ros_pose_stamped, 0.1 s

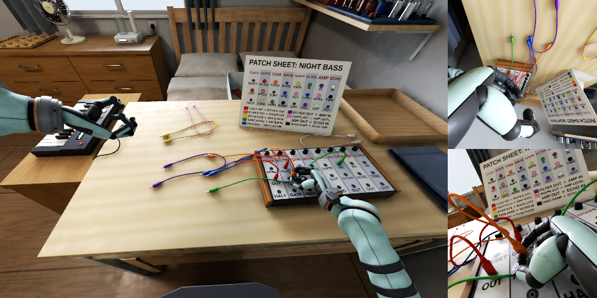R 460 -233 862, 44 80 -41, 88 -47 5, 0, tips 13 31 88, 16 48 92, 6 38 52. L 500 194 1093, 78 -62 2, 37 50 78, 12, tips 15 -22 90, 14 -57 92, 6 -37 62. Base. Head -3 38. Camera 172 -4 1318, 67 -4 -74, -5 -100 1
right_pose: {position: {x: 0.4603, y: -0.2326, z: 0.8616}, orientation: {x: -0.711, y: -0.445, z: -0.477, w: 0.263}}
right_gripper: {position: 0.0000}
right_thumb: {thumb_x: 0.0127, thumb_y: 0.0308, thumb_z: 0.0881}
right_index: {index_x: 0.0157, index_y: 0.0479, index_z: 0.0916}
right_middle: {middle_x: 0.0055, middle_y: 0.0381, middle_z: 0.0523}
left_pose: {position: {x: 0.5000, y: 0.1936, z: 1.0927}, orientation: {x: 0.494, y: 0.493, z: 0.082, w: 0.711}}
left_gripper: {position: 0.0124}
left_thumb: {thumb_x: 0.0148, thumb_y: -0.0221, thumb_z: 0.0903}
left_index: {index_x: 0.0143, index_y: -0.0572, index_z: 0.0915}
left_middle: {middle_x: 0.0056, middle_y: -0.0370, middle_z: 0.0618}
base: {forward: 0.0000, left: 0.0000, turn_left: 0.000}
head: {pan: -0.047, tilt: 0.655}

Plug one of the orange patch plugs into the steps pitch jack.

right_pose: {position: {x: 0.4601, y: -0.2330, z: 0.8619}, orientation: {x: -0.711, y: -0.445, z: -0.477, w: 0.263}}
right_thumb: {thumb_x: 0.0158, thumb_y: 0.0418, thumb_z: 0.0831}
right_index: {index_x: 0.0177, index_y: 0.0349, index_z: 0.0836}
right_middle: {middle_x: 0.0055, middle_y: 0.0374, middle_z: 0.0528}
left_pose: {position: {x: 0.5000, y: 0.1937, z: 1.0924}, orientation: {x: 0.494, y: 0.493, z: 0.082, w: 0.711}}
left_gripper: {position: 0.0121}
left_thumb: {thumb_x: 0.0154, thumb_y: -0.0218, thumb_z: 0.0907}
left_index: {index_x: 0.0147, index_y: -0.0579, index_z: 0.0915}
left_middle: {middle_x: 0.0056, middle_y: -0.0369, middle_z: 0.0614}
base: {forward: 0.0000, left: 0.0001, turn_left: 0.000}
head: {pan: -0.045, tilt: 0.655}
